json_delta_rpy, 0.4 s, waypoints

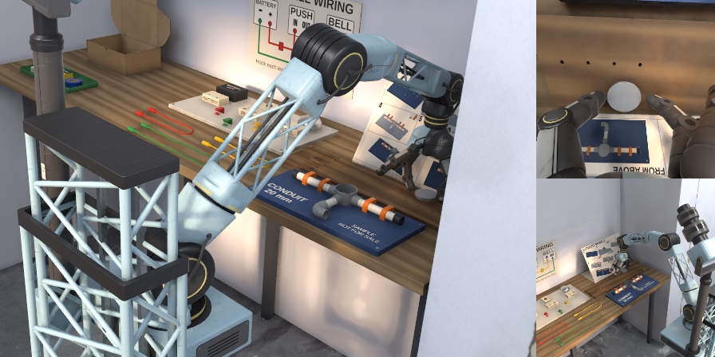R 828 -75 35, 1 0 -100, 0 100 0, 65, tips 0 -45 176, 30 125 157, 0 43 178, -30 124 157. Base. Camera -760 -1022 896, 66 62 -43, 71 -71 5

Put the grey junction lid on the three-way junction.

{"arm": {"position": {"x": 0.0, "y": 0.0, "z": -3.3}, "rotation": {"roll": -0.1, "pitch": 0.0, "yaw": 0.0}, "grip": 0.36, "thumb": {"thumb_x": 0.0, "thumb_y": 3.2, "thumb_z": 0.1}, "index": {"index_x": 0.0, "index_y": -0.3, "index_z": 0.1}, "middle": {"middle_x": 0.0, "middle_y": -3.8, "middle_z": -0.1}, "ring": {"ring_x": 0.0, "ring_y": -0.5, "ring_z": 0.6}}}
